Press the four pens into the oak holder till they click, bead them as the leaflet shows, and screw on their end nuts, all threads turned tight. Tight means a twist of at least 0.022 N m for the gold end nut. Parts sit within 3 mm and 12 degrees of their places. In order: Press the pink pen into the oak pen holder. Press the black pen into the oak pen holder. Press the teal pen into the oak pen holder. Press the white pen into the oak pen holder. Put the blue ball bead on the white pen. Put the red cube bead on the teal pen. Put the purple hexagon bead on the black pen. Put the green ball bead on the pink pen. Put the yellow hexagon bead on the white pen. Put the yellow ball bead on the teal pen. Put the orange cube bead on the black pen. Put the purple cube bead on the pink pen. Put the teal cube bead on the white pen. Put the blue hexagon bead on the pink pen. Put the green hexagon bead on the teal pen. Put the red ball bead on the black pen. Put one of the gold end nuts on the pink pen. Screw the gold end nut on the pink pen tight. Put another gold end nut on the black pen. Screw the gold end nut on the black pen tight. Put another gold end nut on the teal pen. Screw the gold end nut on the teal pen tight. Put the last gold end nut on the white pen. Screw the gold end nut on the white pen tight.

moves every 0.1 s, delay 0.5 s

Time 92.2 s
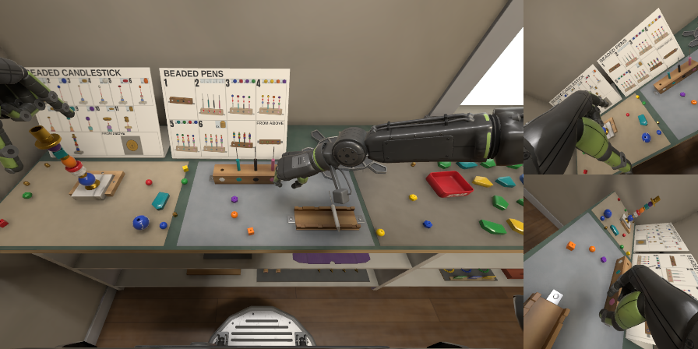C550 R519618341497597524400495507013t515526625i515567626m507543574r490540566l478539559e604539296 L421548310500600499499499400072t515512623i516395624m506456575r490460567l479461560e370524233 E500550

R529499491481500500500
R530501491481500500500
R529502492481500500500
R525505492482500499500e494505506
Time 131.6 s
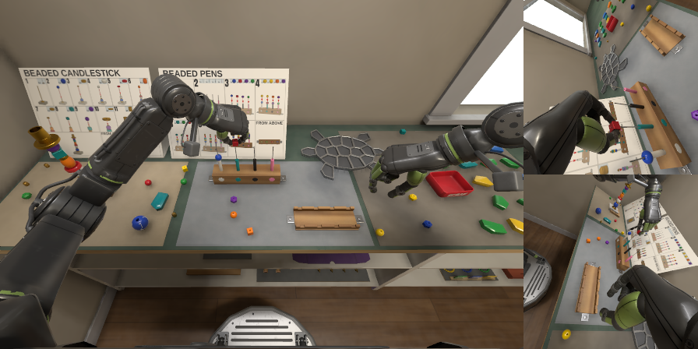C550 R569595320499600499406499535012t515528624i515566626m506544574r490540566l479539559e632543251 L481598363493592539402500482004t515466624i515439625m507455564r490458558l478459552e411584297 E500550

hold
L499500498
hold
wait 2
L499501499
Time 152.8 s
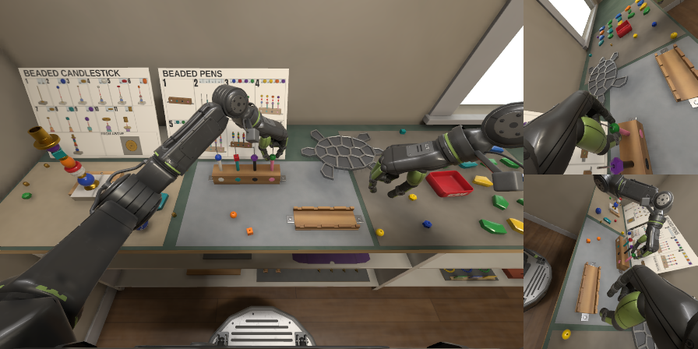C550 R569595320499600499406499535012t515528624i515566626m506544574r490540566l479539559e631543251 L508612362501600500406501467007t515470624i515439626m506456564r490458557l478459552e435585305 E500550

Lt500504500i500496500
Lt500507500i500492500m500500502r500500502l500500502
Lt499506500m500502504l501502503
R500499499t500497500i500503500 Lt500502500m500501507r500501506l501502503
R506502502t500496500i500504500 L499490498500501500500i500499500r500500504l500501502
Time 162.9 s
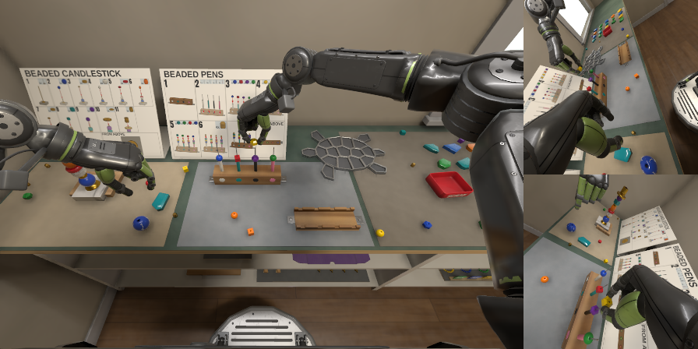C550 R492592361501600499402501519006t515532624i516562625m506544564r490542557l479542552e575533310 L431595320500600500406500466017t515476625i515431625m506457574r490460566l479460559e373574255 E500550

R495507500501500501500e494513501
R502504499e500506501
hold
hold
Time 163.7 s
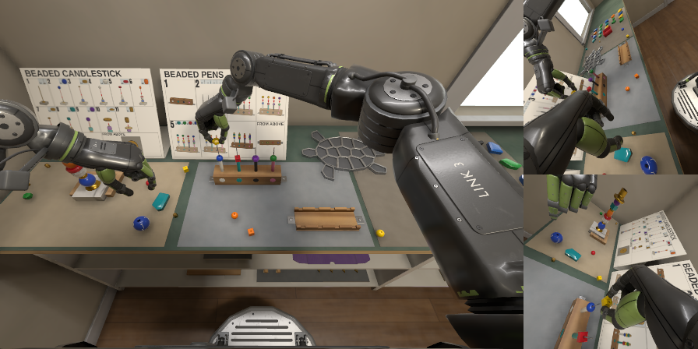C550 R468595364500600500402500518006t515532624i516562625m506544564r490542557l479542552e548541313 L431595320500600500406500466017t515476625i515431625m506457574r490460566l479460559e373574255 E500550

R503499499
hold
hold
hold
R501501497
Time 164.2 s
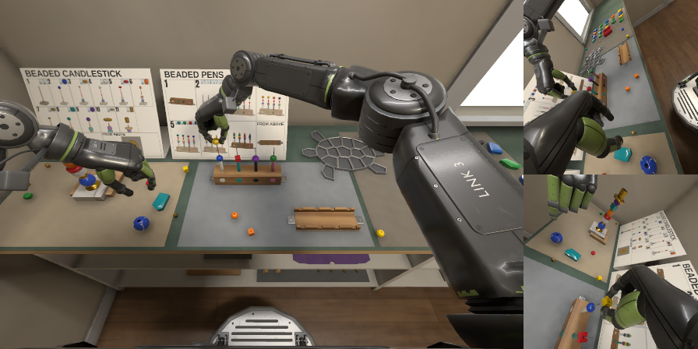C550 R467595364500600500402500518006t515532624i516562625m506544564r490542557l479542552e548540313 L431595320500600500406500466017t515476625i515431625m506457574r490460566l479460559e373574255 E500550

R501503496
R501503496
R501502496
hold
hold
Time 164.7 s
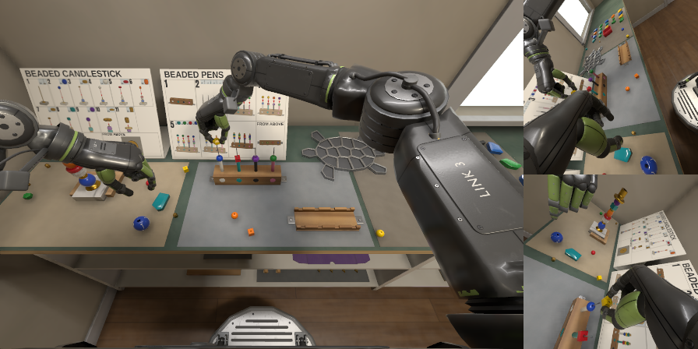C550 R468595364500600500402500518006t515532624i516562625m506544564r490542557l479542552e549540313 L431595320500600500406500466017t515476625i515431625m506457574r490460566l479460559e373574255 E500550

hold
R501501499
R501503499
R501507498
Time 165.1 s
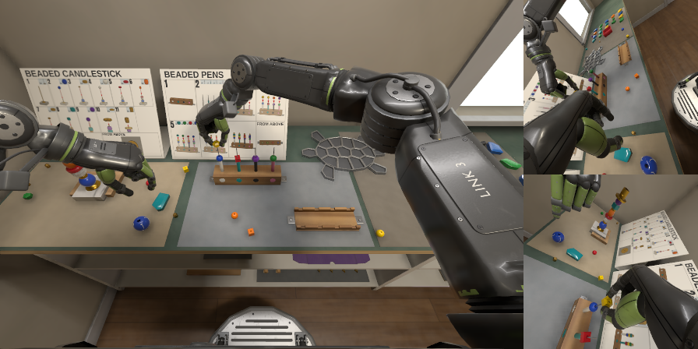C550 R468597363500600500402500518006t515532624i516562625m506544564r490542557l479542552e549541313 L431595320500600500406500466017t515476625i515431625m506457574r490460566l479460559e373574255 E500550

R501511498
R501515499
R501517499
R501513499
R501507499
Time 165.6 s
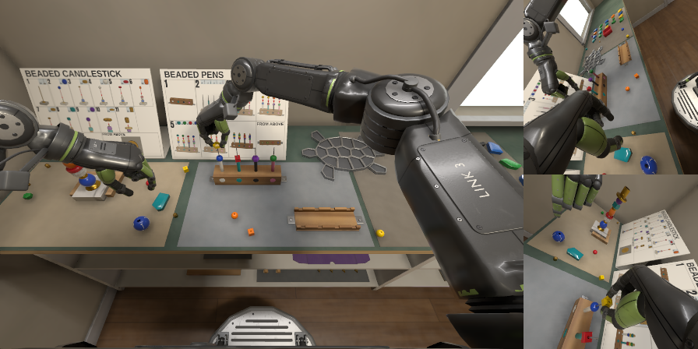C550 R468598363500600500402500518006t515532624i516562625m506544564r490542557l479542552e549542313 L431595320500600500406500466017t515476625i515431625m506457574r490460566l479460559e373574255 E500550

hold
hold
hold
R501499498500502500500t500504499i500497499
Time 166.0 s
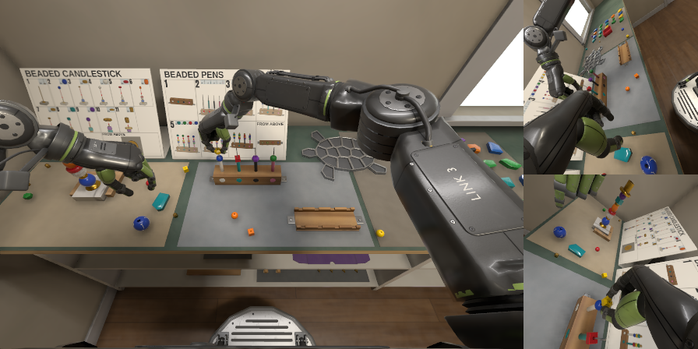C550 R468605363500600500402500518006t515532624i516562625m506544564r490542557l479542552e549546314 L431595320500600500406500466017t515476625i515431625m506457574r490460566l479460559e373574255 E500550

R501499498500503500500t501500500i500499500
Rt500498500i500502500
Rt500496500i500504500
Rt500495500i500505500
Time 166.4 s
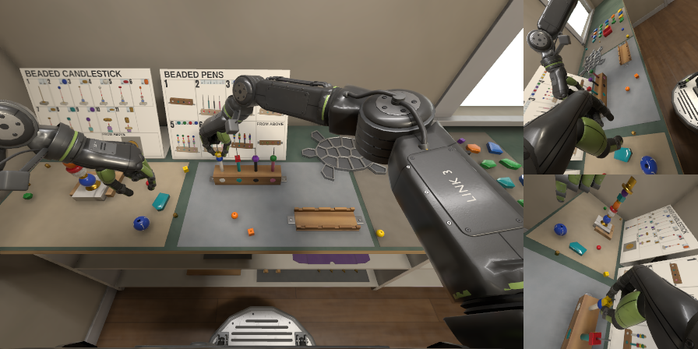C550 R468607363500600500402500518006t515532624i516562625m506544564r490542557l479542552e549547314 L431595320500600500406500466017t515476625i515431625m506457574r490460566l479460559e373574255 E500550

Rm500500501r500500501l500500501
R501497499t500496500i500504500m500499505r500500503l500500503
R501488500500499500500t500497500i500504500m500500506r500499504
R503477499500497500500m500500504l501498505e498487499
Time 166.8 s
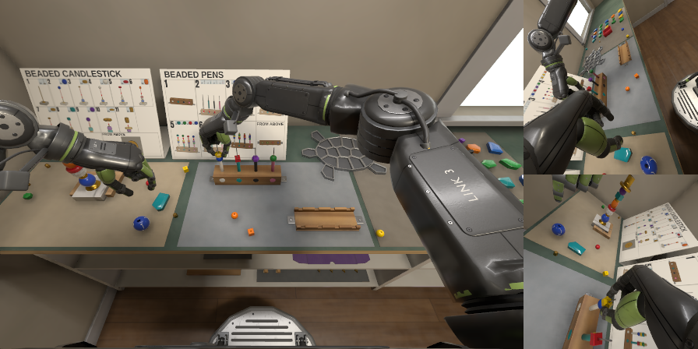C550 R468607363500600500402500521009t515530624i515563625m506544564r490542557l479542552e550546314 L431595320500600500406500466017t515476625i515431625m506457574r490460566l479460559e373574255 E500550

R515470494m500500502r500498504l500499503
R529470487500500500500t500499500m500500502
R541479482500501501500m500500502r500499503l500500502
R549491479m500500502r500500502
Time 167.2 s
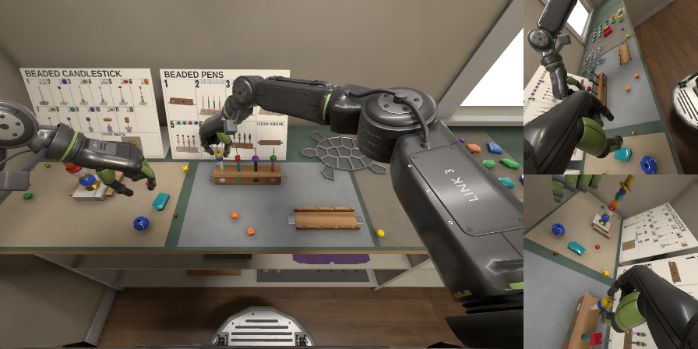C550 R468606363500600500402500521016t515525624i515569625m506543567r490541559l478542554e550546314 L431595320500600500406500466017t515476625i515431625m506457574r490460566l479460559e373574255 E500550

R551499477499501500500m500500502e552490488
R551503477m500500502r500501501e548491485
R550505477499501500500m500500502r500501501l500499501
R549508478
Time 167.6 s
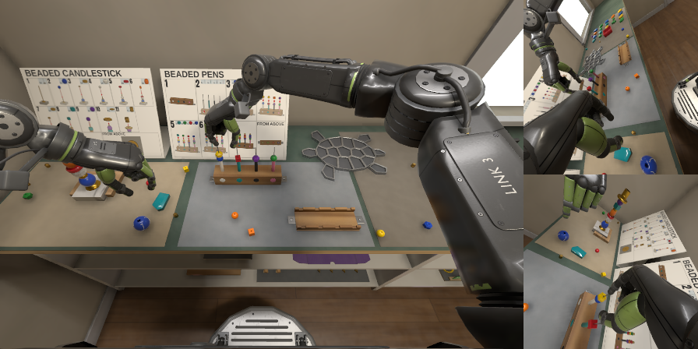C550 R476594360500600501402500519019t515523624i515571625m506544571r490539564l478540557e558538313 L431595320500600500406500466017t515476625i515431625m506457574r490460566l479460559e373574255 E500550

R549511478500501500500l501499501
R549514478e541505475
R549514478499501500500e538506473
R549514479e537508470
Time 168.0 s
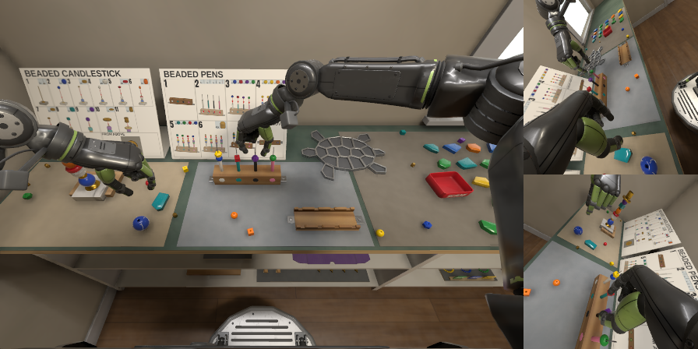C550 R498594350500600501402500520019t515523624i515571626m506543573r490540565l478540559e581532308 L431595320500600500406500466017t515476625i515431625m506457574r490460566l479460559e373574255 E500550

R549515479
R548514478500501499500
R548515478
R548514479499501500500
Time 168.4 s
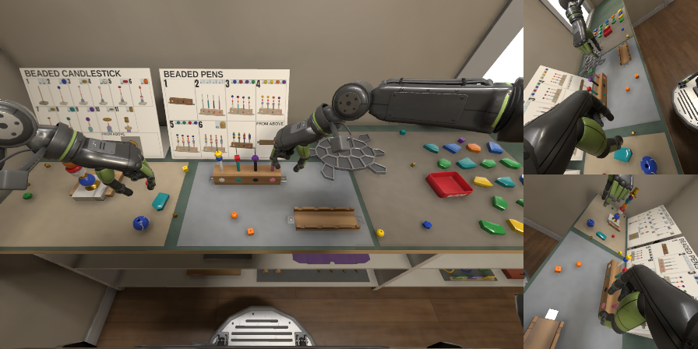C550 R519600341499600501402499522019t515523624i515571626m506543574r490540566l479539560e601534297 L431595320500600500406500466017t515476625i515431625m506457574r490460566l479460559e373574255 E500550

R548514479
R548514478e520509459
R548514479500501500500
R547514479
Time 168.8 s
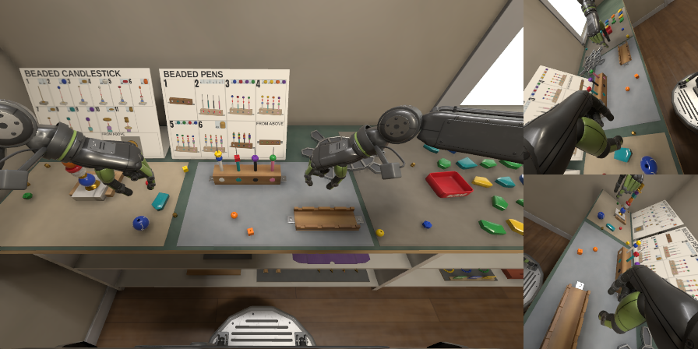C550 R540606332500600501403500523019t515523624i515571626m506543574r490540566l479539560e617539282 L431595320500600500406500466017t515476625i515431625m506457574r490460566l479460559e373574255 E500550

R547516479499501499500
R545517481
R531520486500501500500
R515523492
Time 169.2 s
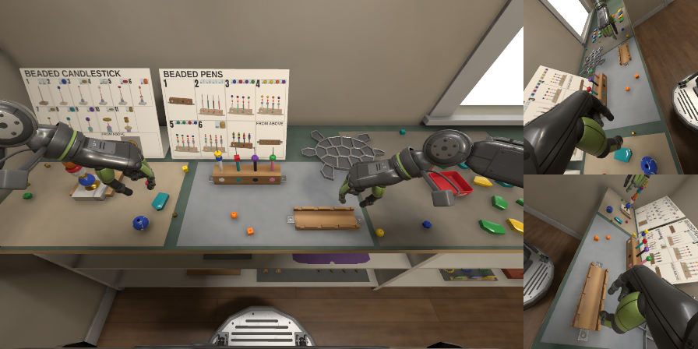C550 R562613323499600500403499524019t515523624i515571626m506543574r490540566l479539560e628545264 L430595320500600500406500466017t515476625i515431625m506457574r490460566l479460559e372574255 E500550

R505519497
R500512500
R499505500
hold
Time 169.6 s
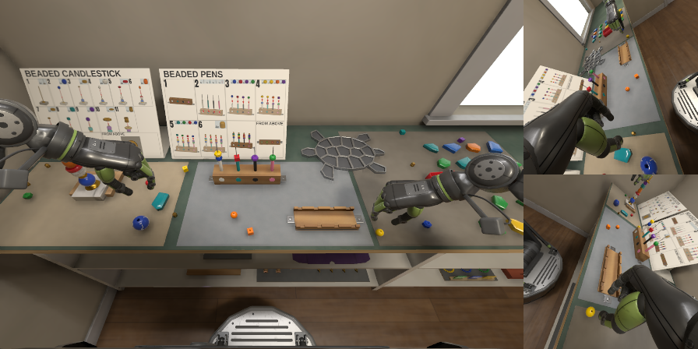C550 R582621315499600500403499526019t515523624i515571626m506543574r490540566l479539560e633549247 L430595321500600500406500466017t515476625i515431625m506457574r490460566l479460559e372574256 E500550

hold
hold
hold
R499499500
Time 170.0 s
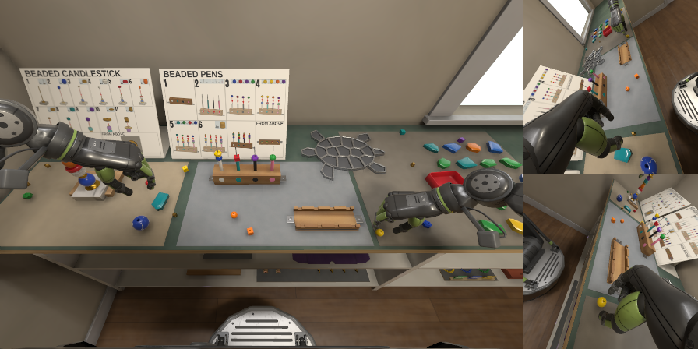C550 R584628313499600500404499526019t515523624i515571626m506543574r490540566l479539560e633550246 L430595320500600500406500466017t515476625i515431625m506457574r490460566l479460559e372574256 E500550

R498499500
hold
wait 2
R498502499
R497506499
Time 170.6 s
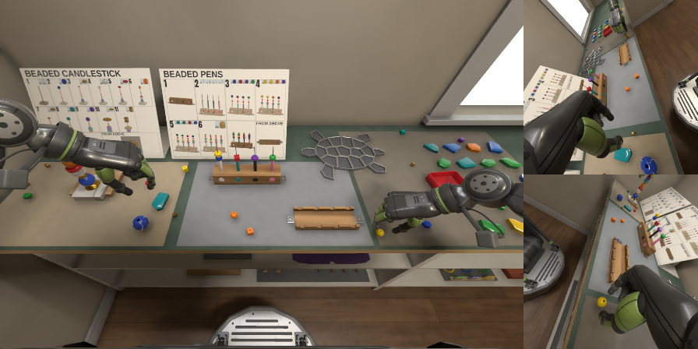C550 R584628314499600500404499526019t515523624i515571625m506543574r490540566l479539560e633550247 L430595320500600500406500466017t515476625i515431625m506457574r490460566l479460559e372574256 E500550

R498510499
R499511499
R500509499
R500505499
R499502499
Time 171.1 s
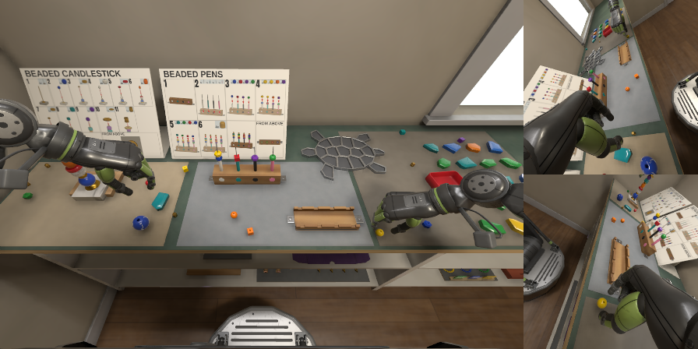C550 R583629313499600500404500526019t515523624i515571625m506543574r490540566l479539560e633550247 L430595320500600500406500466017t515476625i515431625m506457574r490460566l479460559e372574256 E500550

hold
R500499499
hold
hold
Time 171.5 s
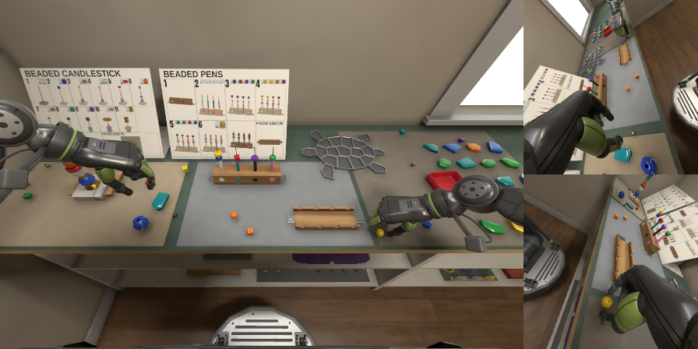C550 R583634313500600500404500526019t515523624i515571626m506543574r490540566l479539560e633551249 L430595320500600500406500466017t515476625i515431625m506457574r490460566l479460559e372574256 E500550

hold
Rt500504500i500495500
hold
Rt500504500i500495500
Rt500504500i500495500
Ri500495500
Rt500503500i500495500
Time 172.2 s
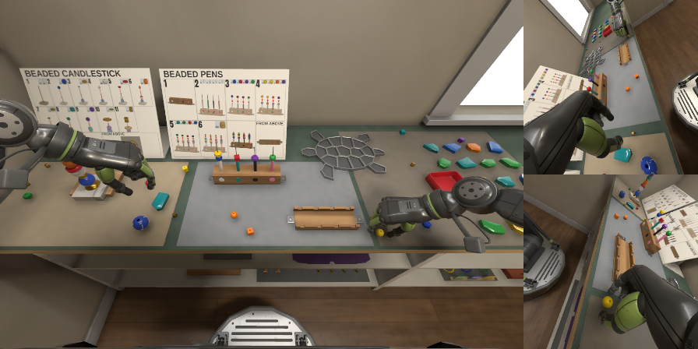C550 R583634313500600500404499526019t515523624i515571626m506543574r490540566l479539560e633551249 L430595320500600500406500466017t515476625i515431625m506457574r490460566l479460559e372574256 E500550

Rt500504500i500494500
Rt500501500i500497499
Rt500505499i501494498m500500499r500500498l500500498
Rt500507498i501493497m500500497r500500497l500500497
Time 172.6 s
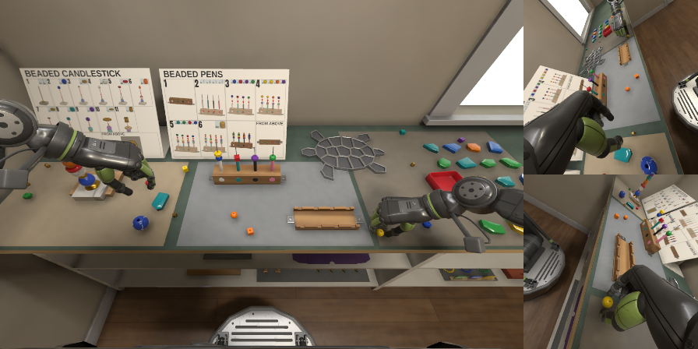C550 R583634313500600500404499526011t515528624i516565626m506543574r490540566l479539560e633551249 L430595320500600500406500466017t515476625i515431625m506457574r490460566l479460559e372574256 E500550

Rt500509498i501493498
Rt501509498m500500497r500500497l501500497
Rm500500497r500500497
Rt501508498m500500497l501501498
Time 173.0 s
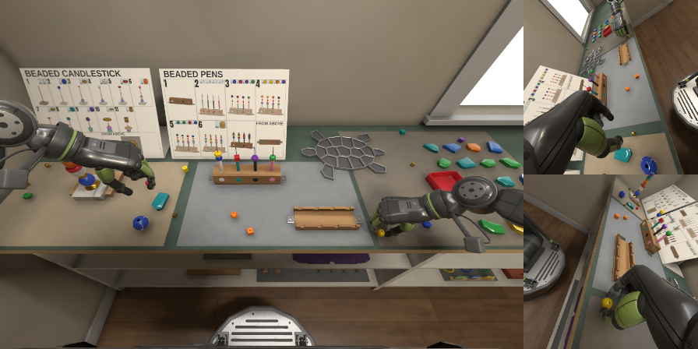C550 R583634313500600500404499526009t515529625i515562626m506543574r490540566l479539560e633551249 L430595320500600500406500466017t515476625i515431625m506457574r490460566l479460559e372574256 E500550

Ri501492498m500500497r500500497l500500498
R500493499
R500482499t501507498m500500497r500501498l500501498
R495471502
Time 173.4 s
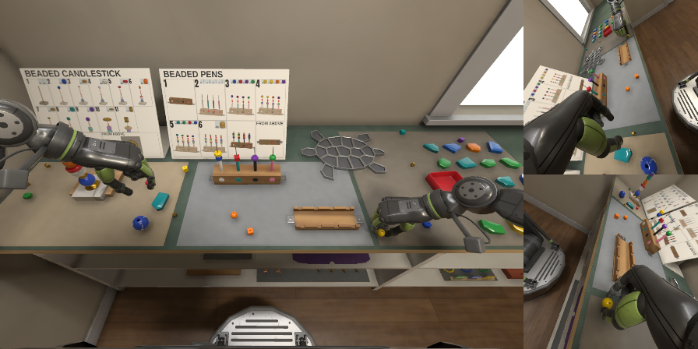C550 R583634313500600500404499526007t515530624i515561625m507544571r490540562l479539556e633551249 L430595320500600500406500466017t515476625i515431625m506457574r490460566l479460559e372574256 E500550

R487461507
R475463512i501493498m500501498r500501499l500501499e499491512
R463474517500501500500e494489528 Le499497499
R456483521
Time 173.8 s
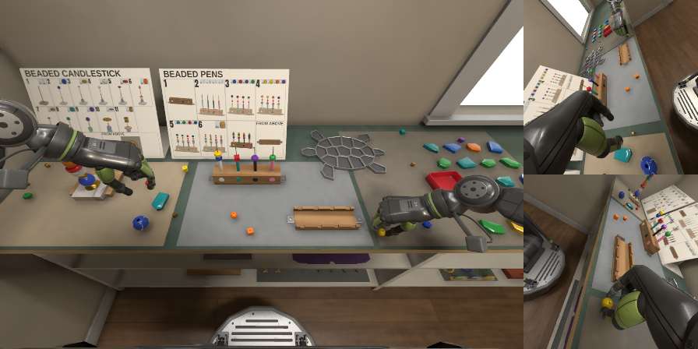C550 R583632313499600500404500526007t515530624i515561626m507544568r490540559l479539554e633551249 L430595320500600500406500466017t515476625i515431625m506457574r490460566l479460559e372574256 E500550

R455487521500501499500
R454487521500501500500
R454486522500501500500
R455487522500502500500e476485542
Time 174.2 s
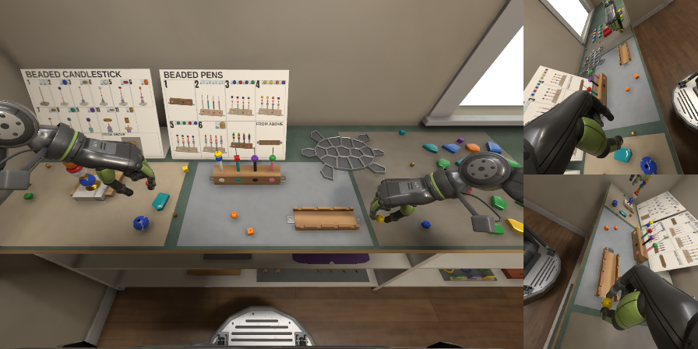C550 R574618318499600500404499527008t515530624i515561626m507544565r490541558l479541552e633550249 L430595321500600500406500466017t515476625i515431625m506457574r490460566l479460559e372575256 E500550

R455487521
R455486520
R454486521501501500500
R455487521501502500500e465487534
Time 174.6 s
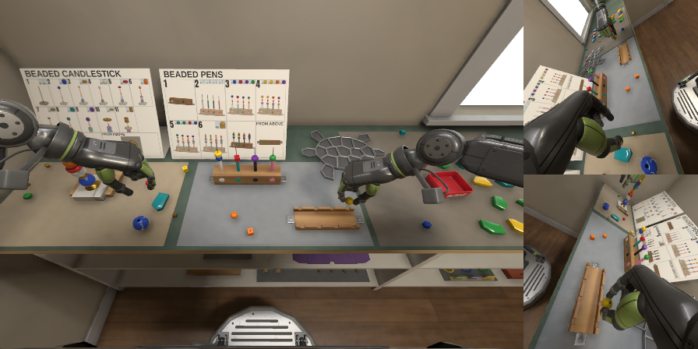C550 R554612327500600500404500528008t515530624i515561626m507545564r490542558l478541552e627545266 L431595320500600500406500466017t515476625i515431625m506457574r490460566l479460559e372574255 E500550

R456487521e465488530
R456487521501501501500e463492528
R455487521e460494526
R455487521500501500500
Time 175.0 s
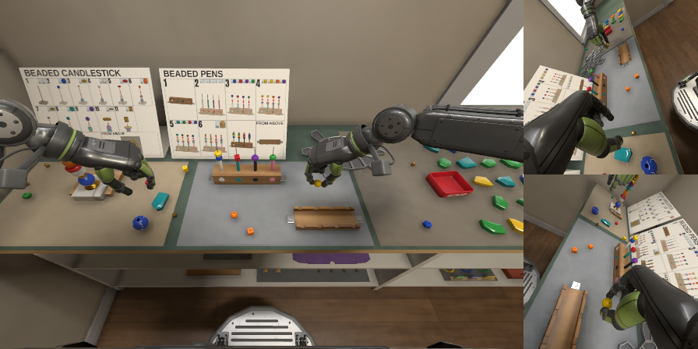C550 R534606337500600499404501530008t515530624i515561626m507545564r490542558l478541552e616538284 L431595320500600500406500466017t515476625i515431625m506457574r490460566l479460559e372574255 E500550

R456487521501502500500
R456487521
R456486521501501500500e453499516
R459490520500501500500e454500512
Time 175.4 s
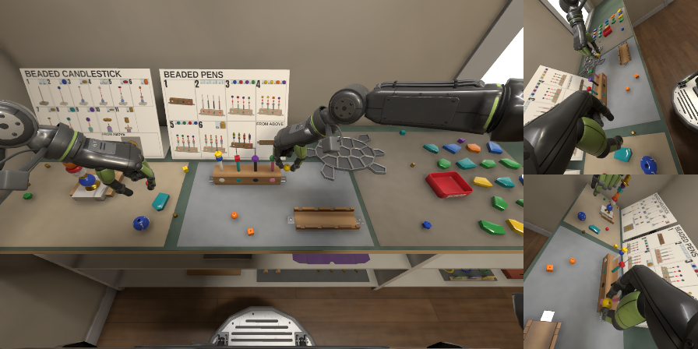C550 R514601347500600500405500531008t515530624i515561626m507545564r490542558l478541552e600534298 L431595320500600500406500466017t515476625i515431625m506457574r490460566l479460559e372574255 E500550

R465496517
R476502511501501501500
R491505504
R500505500
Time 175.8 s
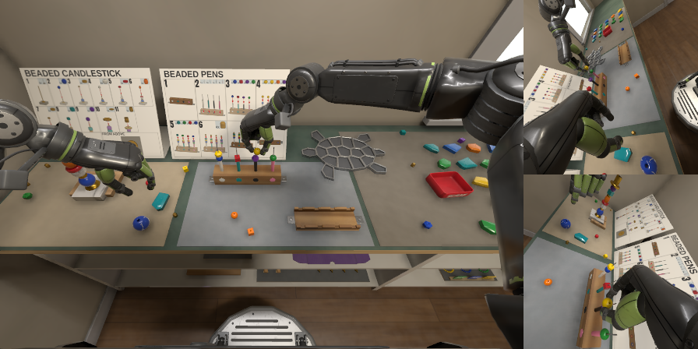C550 R494596356500600500406501533008t515530624i515561626m507545564r490542558l478541552e581533308 L431595320500600500406500466017t515476625i515431625m506457574r490460566l479460559e373574255 E500550

hold
hold
R501499499
hold
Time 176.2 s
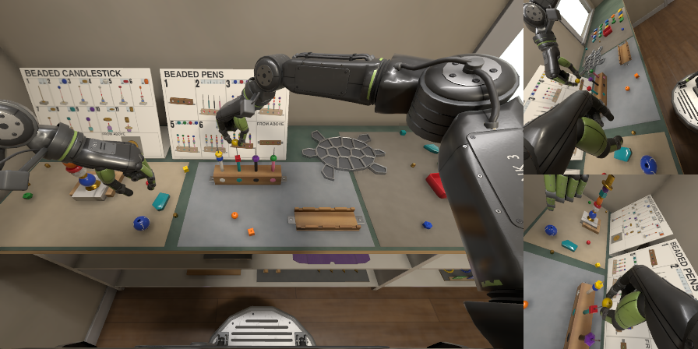C550 R480595363500600499406500534008t515530624i515561626m507545564r490542558l478541552e564535312 L431595320500600500406500466017t515476625i515431625m506457574r490460566l479460559e373574255 E500550

hold
hold
R503499498
hold
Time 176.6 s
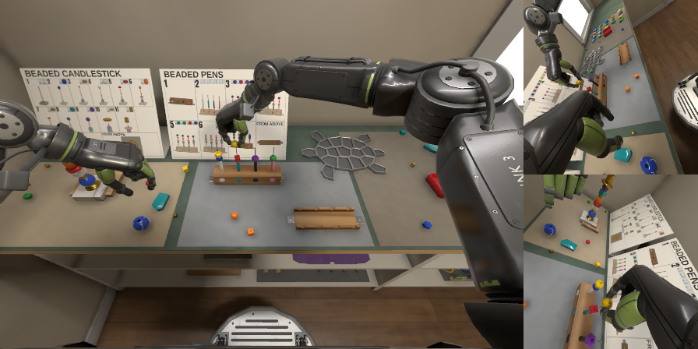C550 R480596363500600500406500535008t515530624i515561626m507545564r490542558l478541552e564536312 L431595320500600500406500466017t515476625i515431625m506457574r490460566l479460559e373574255 E500550

hold
hold
R502499499
hold
R502499499
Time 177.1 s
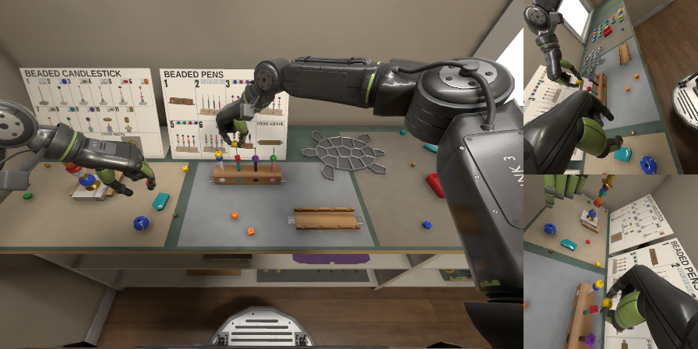C550 R480597363500600500406500535008t515530624i515561626m507545564r490542558l478541552e564536312 L431595320500600500406500466017t515476625i515431625m506457574r490460566l479460559e373574255 E500550

hold
hold
R501501499
R501504499
R501508499
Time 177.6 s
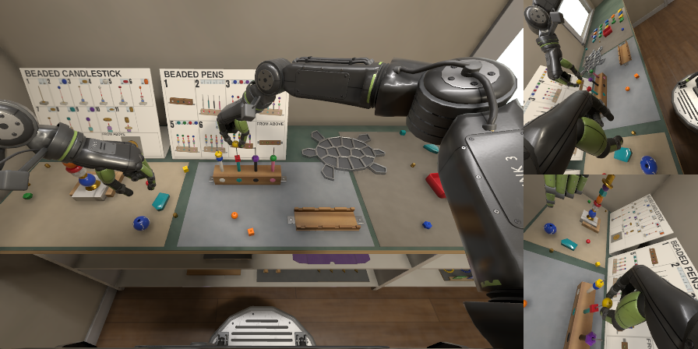C550 R481597363500600500406500535008t515530624i515561626m507545564r490542558l478541552e564536312 L431595320500600500406500466017t515476625i515431625m506457574r490460566l479460559e373574255 E500550

R501512499
R501516499
R501517498
R501513499
R501507499
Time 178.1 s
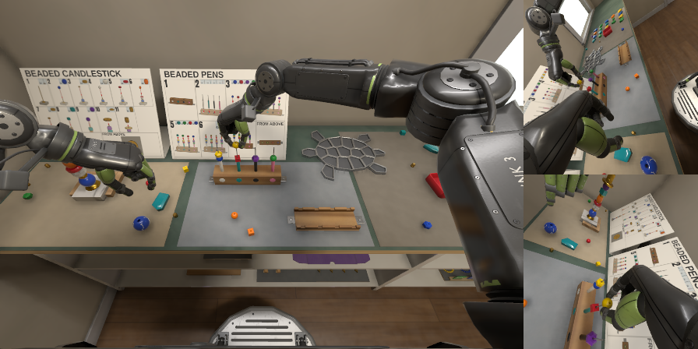C550 R481598363500600500406500535008t515530624i515561626m507545564r490542558l478541552e564537312 L431595320500600500406500466017t515476625i515431625m506457574r490460566l479460559e373574255 E500550

R501502499
hold
hold
hold
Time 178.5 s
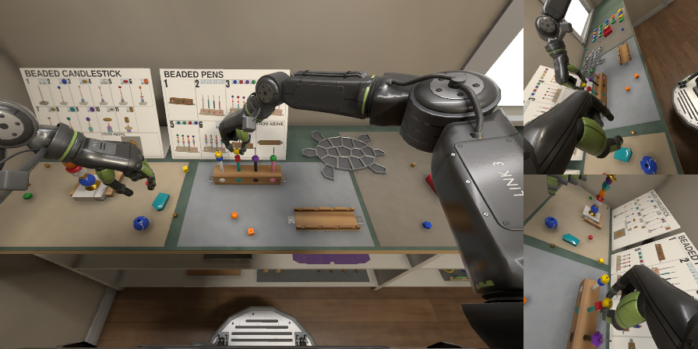C550 R481604363500600500406500535008t515530624i515561626m507545564r490542558l478541552e564541313 L431595320500600500406500466017t515476625i515431625m506457574r490460566l479460559e373574255 E500550

R501499499500501500500t501504499i501497499
R501499499500503500500t501500500i500499500e497495500
Rt500498500i500502500e497495500
Rt499496500i499504500
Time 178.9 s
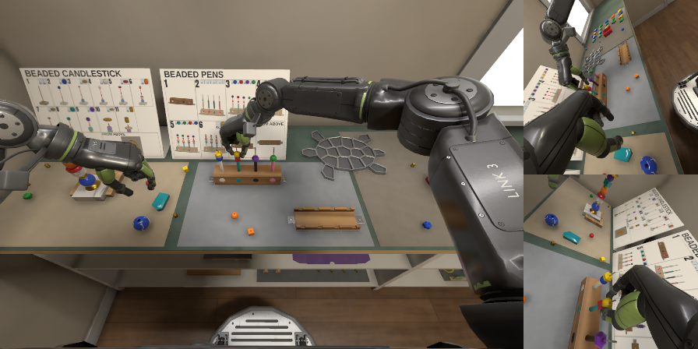C550 R481607363500600500406500535008t515530624i515561626m507545564r490542558l478541552e564542313 L431595320500600500406500466017t515476625i515431625m506457574r490460566l479460559e373574255 E500550

Rt499494500i499508500m500500502r500500502l500499502
Rm500498504r500500503l500500503
R501498498t500498500i500504500m500499503r500499504l500500503 L502499499t500499500i500501500
R501490498500499500500m500498505r500500504l500500503 L509503498t500495499i500503500r500500499
R502479499500497500500t500501500m500498504 L518508497500501500500t500499500i500501500r501500500
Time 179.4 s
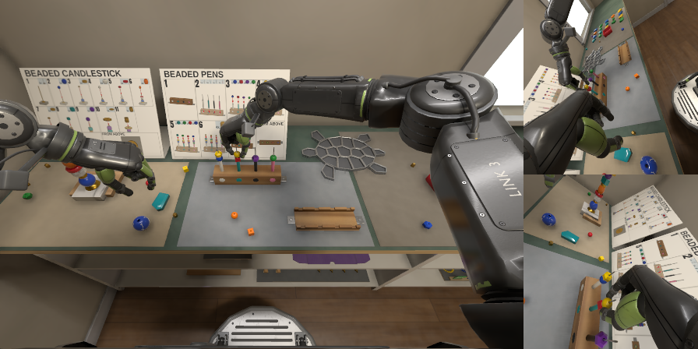C550 R481607363500600500407500537010t516528624i515562626m507545564r490542558l478541552e564540313 L431595320500600500406500466017t515476625i515431625m506457574r490460566l479460559e373574255 E500550

R511471495m500499504r500500502 L531513495t500496499i500502499r500500499
R522468490r499500502l500500502 L543518494500501500500t499501500i499499500r500500501
R534477484m499501502e533480490 L550520493500502500500
R543490479r500500502e542486486 L550520493
